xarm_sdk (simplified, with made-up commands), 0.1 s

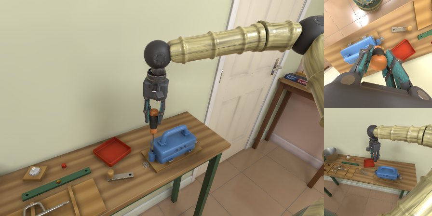R 658 -155 1107, 0 0 -100, 70 72 0, 33. Base. Camera 191 196 1514, 65 -54 -53, -60 -80 7
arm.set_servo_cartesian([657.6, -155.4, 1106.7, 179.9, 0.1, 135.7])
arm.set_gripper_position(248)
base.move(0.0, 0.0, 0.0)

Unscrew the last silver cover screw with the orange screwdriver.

arm.set_servo_cartesian([657.8, -156.0, 1107.4, 179.9, 0.1, 109.7])
arm.set_gripper_position(0)
base.move(0.2, 0.0, 0.0)
